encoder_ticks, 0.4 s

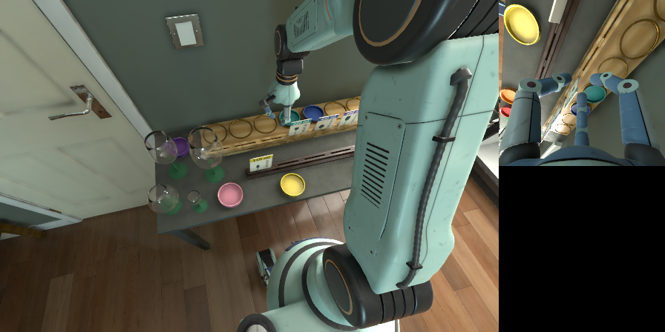R joints 2 22 102 0 50 -2, 468 -19 185, -4 0 -100, 100 0 -4, 32, tips 0 -26 146, 20 11 146, -20 12 146. Torso joints 286. Base. Head -14 62. Camera 34 195 717, 45 -11 -88, -24 -97 0
2074,2304,3211,2052,2622,2020,32,0,-26,146,20,11,146,-20,12,146,286,0,0,2048,1891,2756

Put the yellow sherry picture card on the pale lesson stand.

1983,2235,3364,2046,2552,2115,31,0,-24,147,22,12,147,-21,12,147,286,0,0,2048,1893,2756
